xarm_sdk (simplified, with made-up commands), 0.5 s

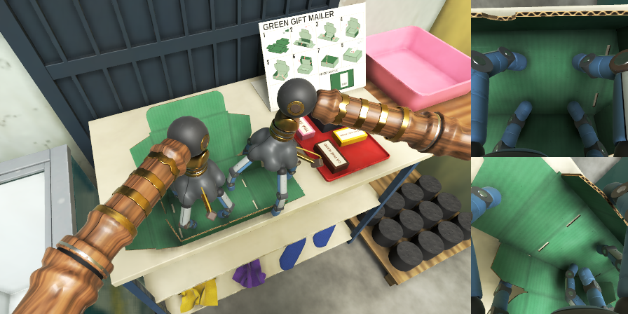R 699 -135 873, 4 22 -97, 18 96 23, 160, tips 0 -95 179, 101 0 179, 0 85 179, -103 -1 179. L 729 34 841, 0 -1 -100, -58 82 0, 90, tips 0 55 179, 55 0 179, 0 -55 179, -55 0 179. Base. Camera 362 152 1530, 53 -32 -78, -53 -85 0
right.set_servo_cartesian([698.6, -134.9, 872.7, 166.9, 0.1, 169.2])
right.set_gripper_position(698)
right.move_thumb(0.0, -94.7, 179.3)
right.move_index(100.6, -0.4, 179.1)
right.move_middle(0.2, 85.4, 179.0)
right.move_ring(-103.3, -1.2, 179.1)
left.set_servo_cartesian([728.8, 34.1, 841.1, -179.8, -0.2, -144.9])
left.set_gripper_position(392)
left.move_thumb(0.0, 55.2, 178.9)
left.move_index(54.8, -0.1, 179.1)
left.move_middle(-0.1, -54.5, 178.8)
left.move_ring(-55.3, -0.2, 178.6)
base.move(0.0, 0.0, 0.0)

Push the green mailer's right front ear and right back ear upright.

right.set_servo_cartesian([700.2, -128.2, 878.9, 160.4, 0.0, 168.9])
right.set_gripper_position(633)
right.move_thumb(0.0, -82.5, 179.2)
right.move_index(101.6, -0.3, 179.2)
right.move_middle(0.2, 82.1, 179.0)
right.move_ring(-103.4, -0.3, 179.1)
left.set_servo_cartesian([727.6, 34.4, 830.7, -179.9, 0.1, -145.0])
left.set_gripper_position(388)
left.move_thumb(0.0, 54.7, 179.2)
left.move_index(60.1, 0.1, 181.7)
left.move_middle(-0.3, -54.6, 179.3)
left.move_ring(-56.4, -1.2, 180.6)
base.move(0.0, -0.1, 0.0)
